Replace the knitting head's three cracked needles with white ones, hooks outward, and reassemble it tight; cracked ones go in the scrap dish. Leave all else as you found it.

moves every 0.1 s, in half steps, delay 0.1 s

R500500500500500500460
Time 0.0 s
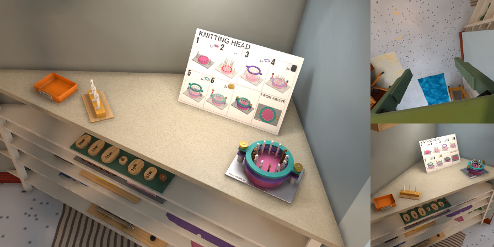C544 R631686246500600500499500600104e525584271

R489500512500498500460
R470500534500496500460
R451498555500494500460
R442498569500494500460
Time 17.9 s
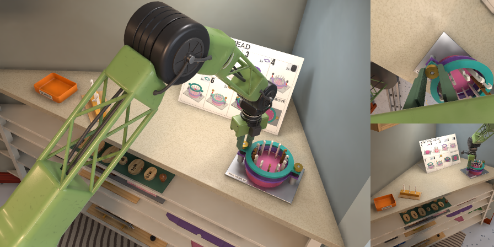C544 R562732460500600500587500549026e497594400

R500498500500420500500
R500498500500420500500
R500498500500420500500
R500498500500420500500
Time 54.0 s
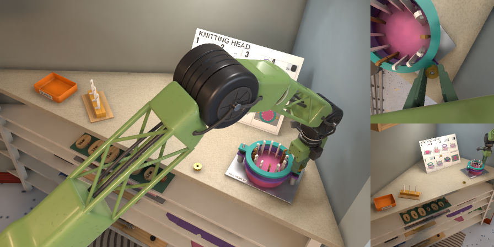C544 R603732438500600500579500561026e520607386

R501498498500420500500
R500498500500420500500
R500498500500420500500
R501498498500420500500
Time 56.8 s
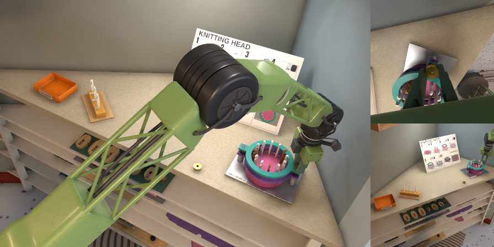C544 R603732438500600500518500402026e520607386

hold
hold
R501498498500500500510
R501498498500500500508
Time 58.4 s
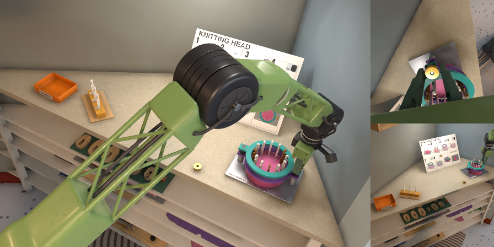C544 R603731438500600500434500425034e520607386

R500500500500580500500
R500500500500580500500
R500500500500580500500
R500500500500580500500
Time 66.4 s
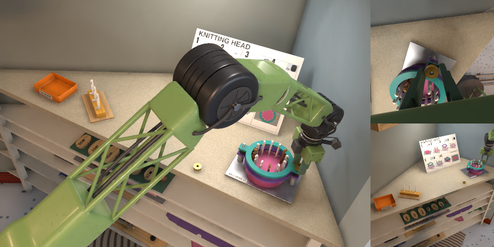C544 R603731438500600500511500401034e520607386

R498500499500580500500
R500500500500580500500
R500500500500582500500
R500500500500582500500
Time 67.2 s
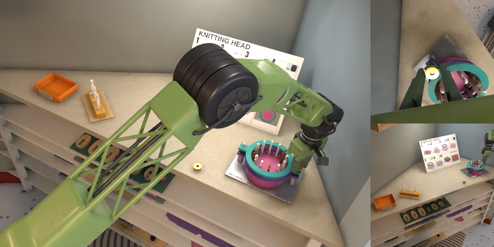C544 R603731438500600500410500456034e520606386

R500502500500582500500
R500500500500582500500
R500500500500580500500
R500500500500580500500
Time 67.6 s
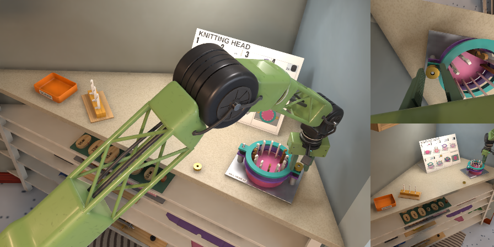C544 R603731438500600500401500515034e520607386

R499500502500582500500
R499500502500582500500
R500500500500580500500
R501500498502580501500
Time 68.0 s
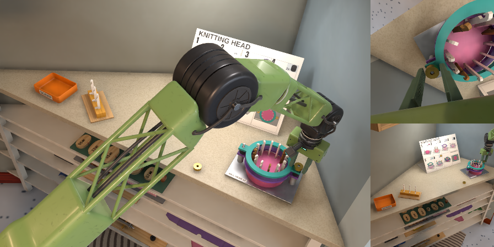C544 R603731438500600500428500570034e520607386

R500500500502580501500
R500500500500582500500
R500500500500582500500
R500500500500580500500
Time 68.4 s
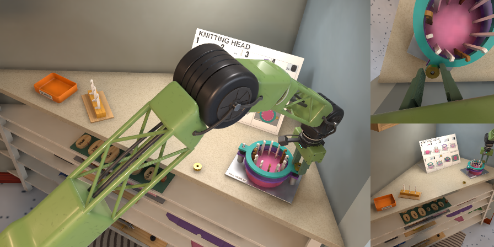C544 R603731438500600500481500598034e520607386

R500500500500580500500
R500500500500580500500
R500500500500582500500
R500500500500582500500
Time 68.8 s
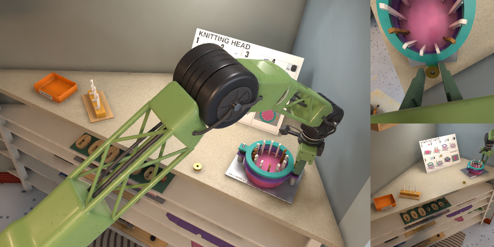C544 R603731438500600500541500591034e520607386

R500502500500580500500
R500500500500580500500
R500500500500580500500
R500500500500568500481
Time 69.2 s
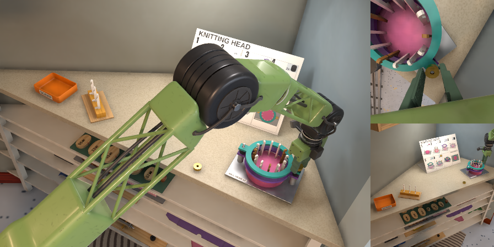C544 R603731438500600500586500551034e520607386

R500500500500538500500
hold
hold
hold
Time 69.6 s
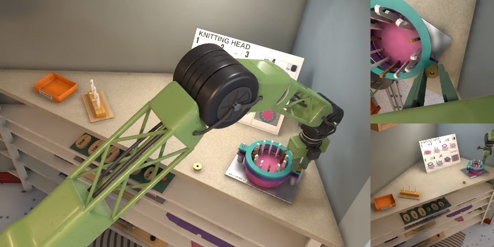C544 R603731438500600500596500529026e520607386

hold
R500500500500488500500
R500500500500456500500
R500498500500430500500
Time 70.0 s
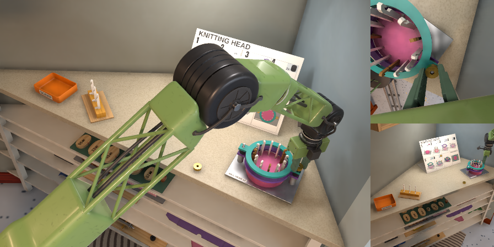C544 R603731438500600500593500537026e520607386

R500498500500420500500
R500498500500418500500
R500498500500418500500
R498498499500420500500
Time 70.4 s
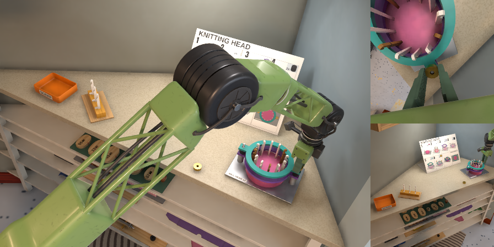C544 R603731438500600500556500583026e520607386

R498496499500420500500
R498496499500418500500
R498496499500418500500
R498496499500418500500
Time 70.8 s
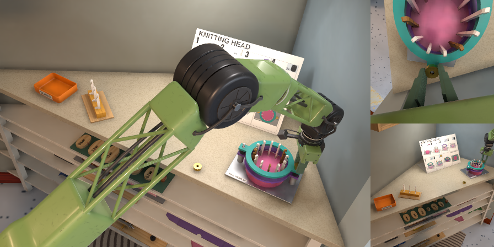C544 R603731438500600500498500600026e520607386

R498496499500420500500
R498494499500420500500
R499494497500418500500
R499494497500418500500
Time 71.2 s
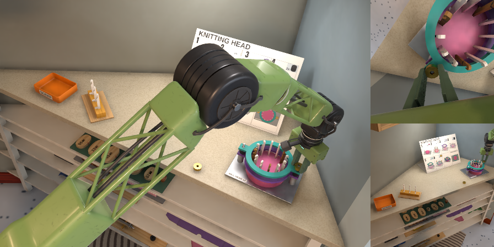C544 R603731438500600500441500581026e520607386

R499494497500420500500
R499494497500420500500
R499494497500418500500
R499494497500418500500
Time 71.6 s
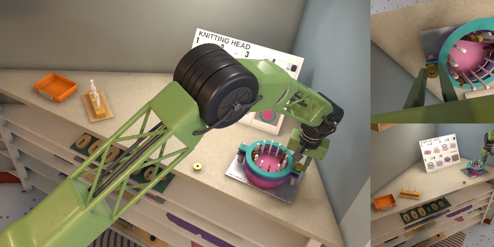C544 R603731438500600500405500533026e520607386

R499494497500420500500
R499494497500420500500
R501494498500418500500
R501500498500418500500
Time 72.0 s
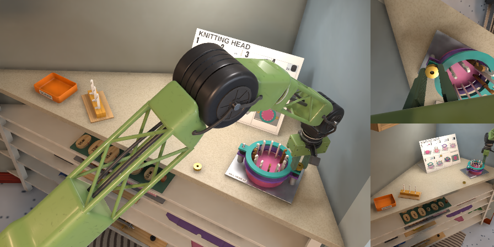C544 R603730438500600500404500472026e520606386

R501500498500420500500
R501500498499420497500
R501500498499418497500
R501500498500428500500
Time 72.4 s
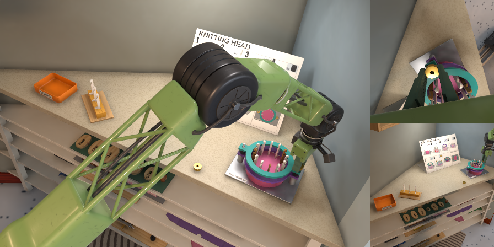C544 R603730438501600500437500422026e520606386

R501500498500460500500
hold
hold
R501488498
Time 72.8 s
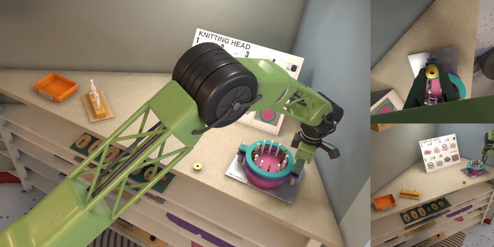C544 R603730438500600500459500409026e520606386

R498474499500504500500
R481454506500518500500
R457442515500536500500
R434456525500554500500
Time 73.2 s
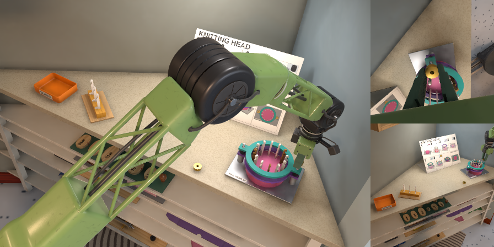C544 R600724439500600500451501413026e517603385

R421486527499568502500
R416502529499572502500
R413498530500572500500
R414496528500572500500
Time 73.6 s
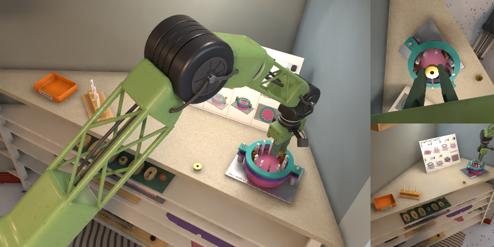C544 R583720445501600500415501447026e507594388

R417500527499572502500
R418500528501570503500
R418500528502570501500
R418498528500570500500
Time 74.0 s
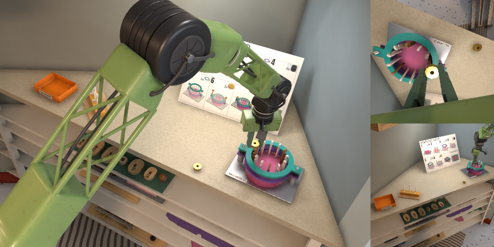C544 R565720452500600500400500498026e497587391

R418498528500570500500
R418500528499568502500
R417500527501568503500
R418500528500570500500
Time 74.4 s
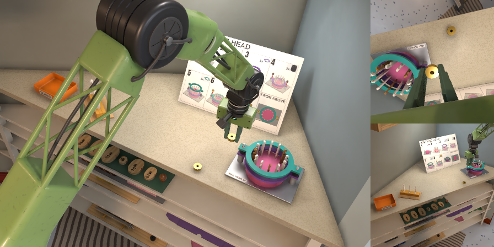C544 R547720458500600500412500548026e486582395

R418504528500570500500
R417514530500570500500
R421528527502568501500
R433560523502556501500
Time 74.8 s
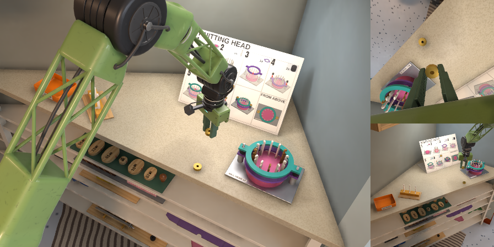C544 R529722465501600500448501586026e477579400

R452588517499542502500
R474606511499524502500
R489602503
R500578500
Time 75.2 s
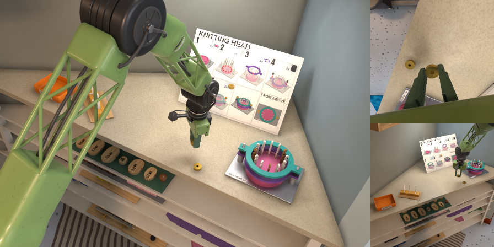C544 R520742468500600499472501596026e476586410

R502552501
R500530500
R498518499501500498510
R500508500500500500508
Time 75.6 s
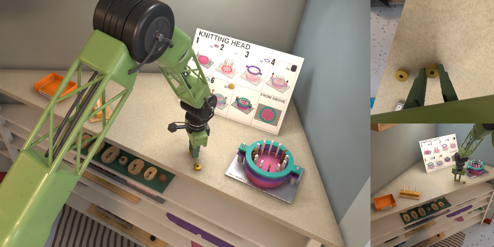C544 R521752468500600500472500596026e480594415

R500502500
hold
hold
hold
R500496500
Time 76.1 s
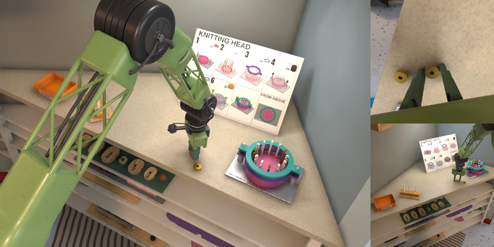C544 R521753468500600500472500596034e481595415

R500478500
R500454500
R504424497500504500500
R513402498500508500500
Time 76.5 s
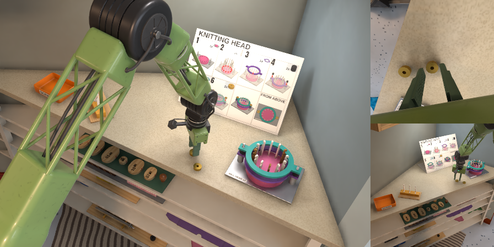C544 R521746468500600500473500596034e479591413

R538400493500520500500
R568416489500534500500
R593450485500548500500
R608478482500558500500
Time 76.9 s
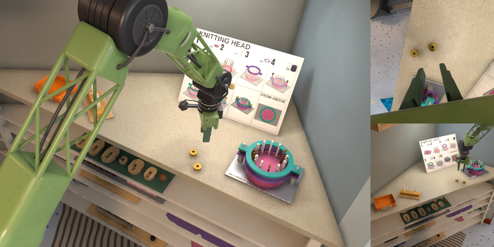C544 R531726466500600500492500600034e477582404

R615498481500562500500
R613500482500560500500
R593500485500550500500
R572502489500538500500
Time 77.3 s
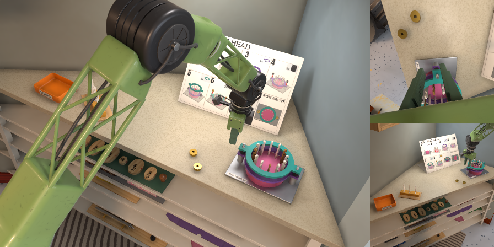C544 R555725462500600500536500593034e490587399

R541500493501522498500
hold
hold
hold
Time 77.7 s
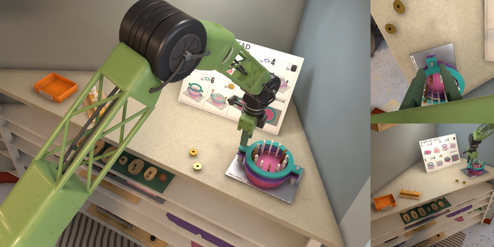C544 R562725460500600500548500588034e495591398

R500520500
R500538500
R500546500
R499538497
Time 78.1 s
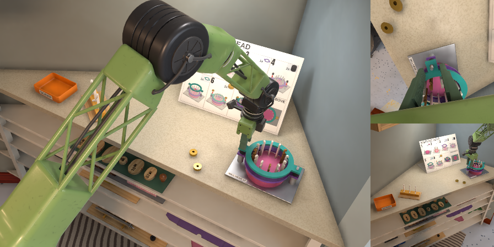C544 R562730460500600500548500588034e496593399

R499524497
R500510500
hold
R500500500500500500480
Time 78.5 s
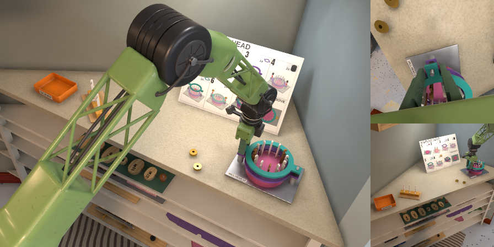C544 R562734460500600500548500588034e498595400

hold
hold
hold
hold
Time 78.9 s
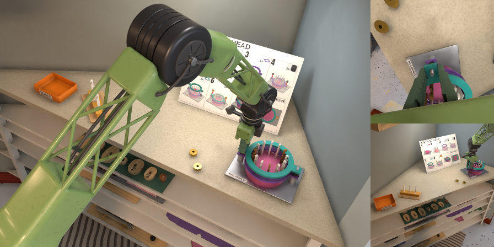C544 R562735460500600500548500588026e498595400

hold
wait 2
R500492500
R501484498
R501476498
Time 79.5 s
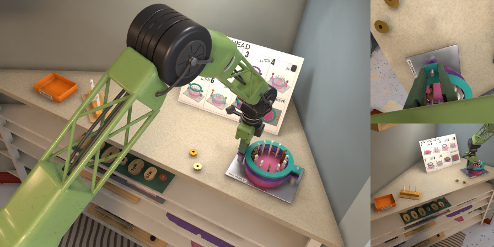C544 R562734460500600500548500588025e498595400

R500472500
R500466500
R496460503498496499500
R476454514498486499500
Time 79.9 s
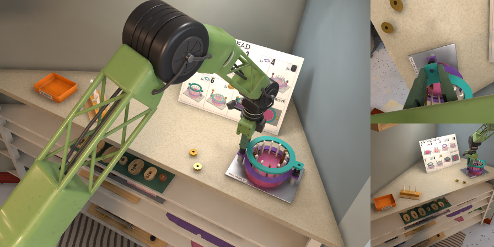C544 R562728460500600500548500588025e496592399

R450456529500474500500
R424472543500462500500
R409492550500452500500
R399500554500448500500
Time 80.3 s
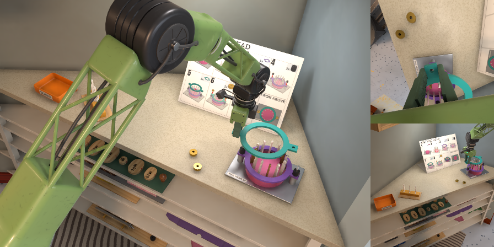C544 R552720466500600500531500595025e488587400

R401502555500448500500
R405516553500450500500
R411534549500454500500
R430562539500464500500
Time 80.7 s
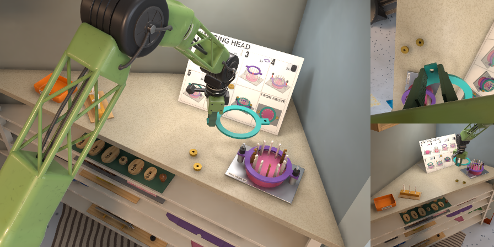C544 R531721478500600500492500600025e476584407

R453588527500476500500
R477604513500488500500
R494600503
R500580500
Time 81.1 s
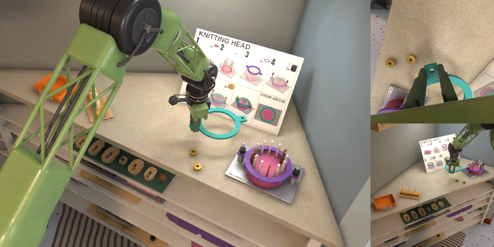C544 R520739484500600500472500596025e474592418

R500554500
R500530500
R502520501500500500510
R501508498500500500508
